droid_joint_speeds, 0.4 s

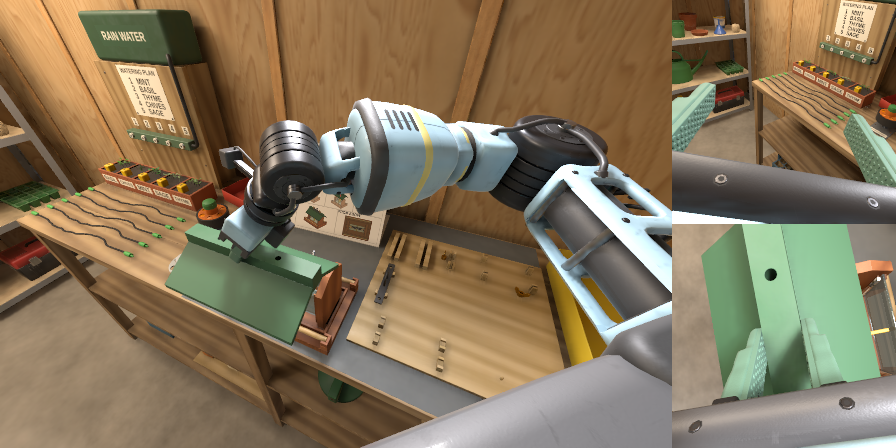R joints 107 23 -89 108 -101 66 39, 451 33 290, 36 41 -84, 76 -65 0, 30. L joints 2 40 74 139 -113 79 -6, 285 556 436, 98 19 -9, 17 -97 -17, 110. Torso joints 514. Base. Head -16 38. Camera 99 -24 592, 76 -22 -62, -28 -96 0

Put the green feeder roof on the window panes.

[-0.06, 0.14, 0.02, -0.19, 0.11, -0.04, -0.36, 1.00, 0.00, 0.00, 0.00, 0.00, 0.00, 0.00, 0.00, 0.00, 0.000, 0.000, 0.000, 0.000, 0.00, 0.00]
